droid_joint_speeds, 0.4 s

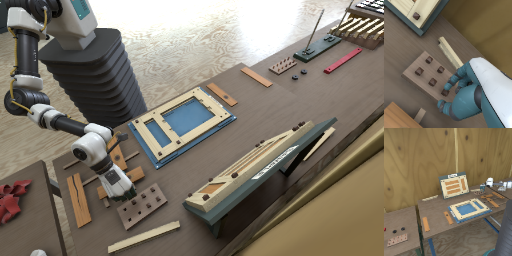R joints -1 52 79 31 -51 38, 416 -621 892, 1 1 -100, 79 -61 0, 11, tips 15 29 124, 15 65 125, 6 44 74, -10 40 66, -22 39 59. Torso joints 437. Base. Camera 718 -814 1560, -16 60 -79, 98 18 -6

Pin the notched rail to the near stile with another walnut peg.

[0.28, -0.12, -0.33, -0.12, -0.04, -0.05, 0.88, 0.000, 0.000, 0.000, 0.000, 0.000, 0.000, 0.000, 0.000, 0.000, 0.000, 0.000, 0.000, 0.000, 0.000, 0.000, 0.000, 0.000, 0.000, 0.000]
